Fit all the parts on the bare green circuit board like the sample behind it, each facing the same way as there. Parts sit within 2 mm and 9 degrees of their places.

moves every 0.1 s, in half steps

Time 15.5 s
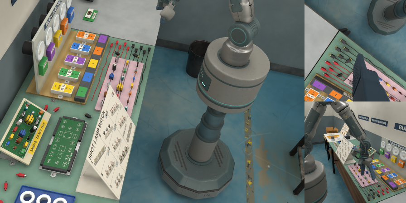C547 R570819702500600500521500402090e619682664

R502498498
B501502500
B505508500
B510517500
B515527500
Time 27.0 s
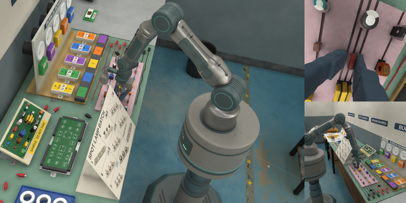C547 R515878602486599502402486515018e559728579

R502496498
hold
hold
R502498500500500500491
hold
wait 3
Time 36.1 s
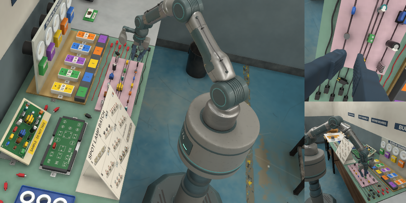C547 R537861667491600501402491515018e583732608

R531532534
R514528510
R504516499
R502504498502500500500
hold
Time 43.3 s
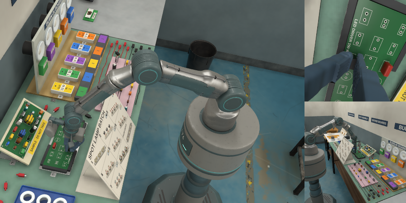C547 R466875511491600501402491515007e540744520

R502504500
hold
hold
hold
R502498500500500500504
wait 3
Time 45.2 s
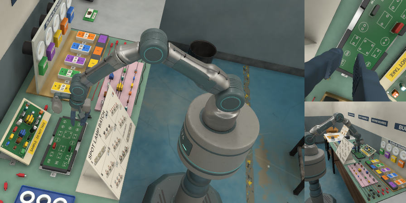C547 R470859540493600499401493486035e545730536

R526498609500460498500
R527498609502460498500
R530498609503460497500
R531496608503462497500
R533496607501462498500
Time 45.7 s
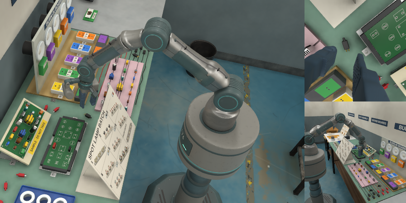C547 R477859569495600498412495453036e547729552

R537496606501460498500
R539498607503460499500
R542498605504462498500
R544498605504462498500
R545496604503460497500
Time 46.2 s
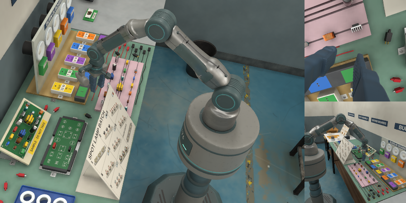C547 R487859597497600498434496425036e552730568

R548496603503460497500
R549498602504462499500
R552498600504462499500
R554500598502462499500
R553506596502462499500
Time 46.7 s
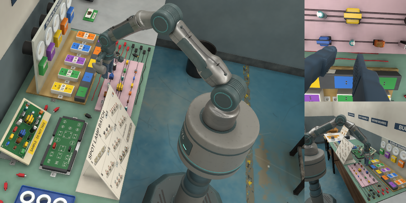C547 R500860623499600498464498407036e559731583

R548518584504464498500
R539526565504468499500
R524532535504476499500
R511528514502486502500
R502514500502494500500
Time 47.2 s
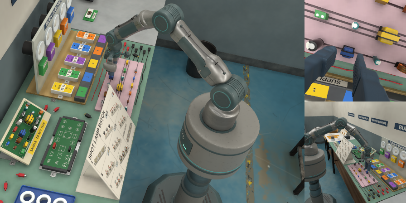C547 R507867635499600500485500401036e561737591

R502502498502498500500
hold
hold
R502508500
R500518500498500500500
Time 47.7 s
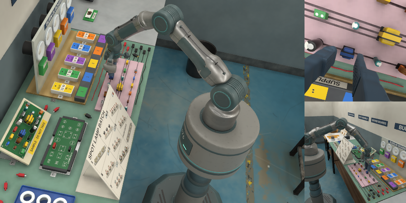C547 R507868635500600501486501401036e561738591

R502526500
R502526500
R502526498
R502522498
R504518499
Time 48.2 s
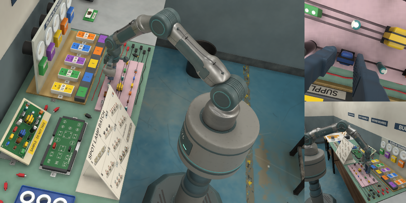C547 R506876635500600499486499401036e559743593

R503510504
R503504504
hold
hold
hold
R502498498500500500489
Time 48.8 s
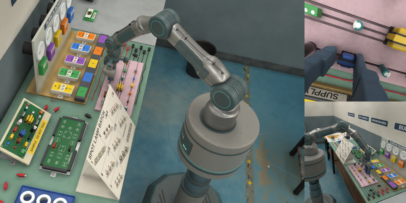C547 R506877636500600500486500401036e559745594

hold
hold
hold
hold
R504496499500500500495
hold
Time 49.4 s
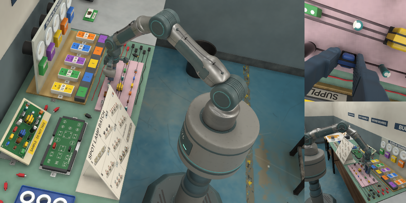C547 R507878636500600499486499401029e559745594

hold
R502496498
R502482498
R502458498
R499432492
R493416481
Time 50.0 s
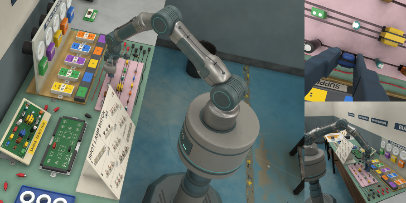C547 R506868635500600500485500401029e560740592

R482420458
R468442430500500500500
R459466409
R455484399
R455492399
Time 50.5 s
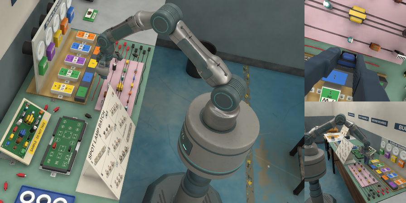C547 R498858618500600500485500401029e558729580

R457496399
R457496397
R459496397
R461498396
R461498396
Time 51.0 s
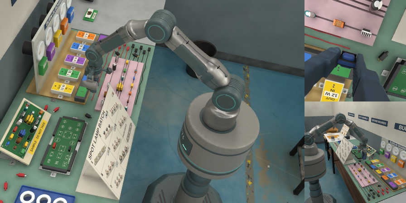C547 R485858589500600500485500401029e552729565

R461498394
R463496394
R465496396
R465496396
R465496396
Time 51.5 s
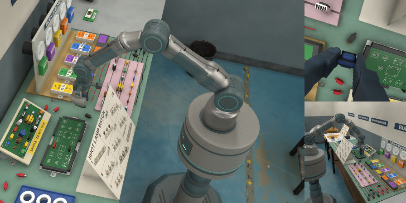C547 R474858562500600500485500401029e546730550

R467498394
R467498394
R469496393
R471496393500500500500
R471496393
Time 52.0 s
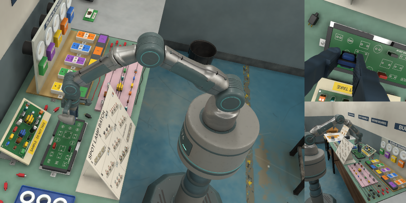C547 R466858537500600500485500401029e542735535

R471498393
R472504393
R476512402
R480524418
R488530445
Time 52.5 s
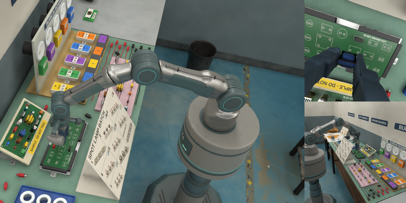C547 R458862509500600501485501401029e539745521

R496530474
R501520496
R502508502
hold
hold
hold
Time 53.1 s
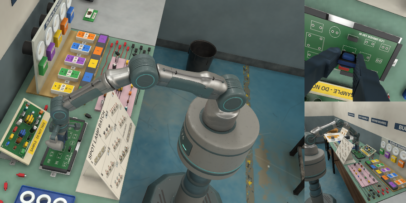C547 R458866508500600500485500401029e538749519

R500512502
R501526504500502500500
R501532504
R502526502
R504518499500500502500
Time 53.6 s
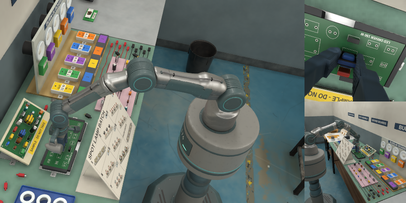C547 R458872508500600500484500401029e536754519

R504512499
R502508500
R502508500
hold
hold
hold
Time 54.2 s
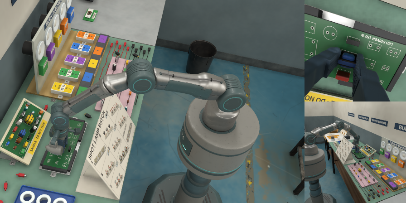C547 R458875508500600500485500401029e536756519

R502498500500500500510
R502498500500500500505
hold
hold
hold
hold
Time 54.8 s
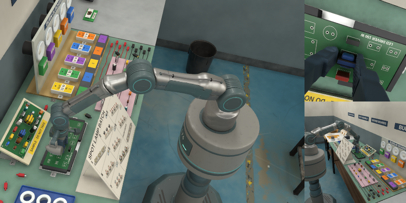C547 R458875508500600500485500401034e536756519

R502470500
R502442502
R502422524500504500500
R504428552500508500500
R507448584498514500500
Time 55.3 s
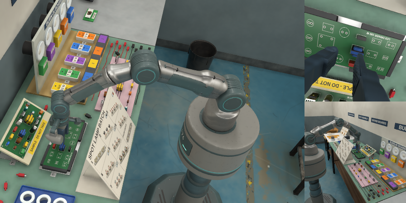C547 R458861515499600500481500402034e538746522

R515474605498520500484
R522490616498528500500
R529496614500532500500
R534496611500532500500
R541498609500532500500
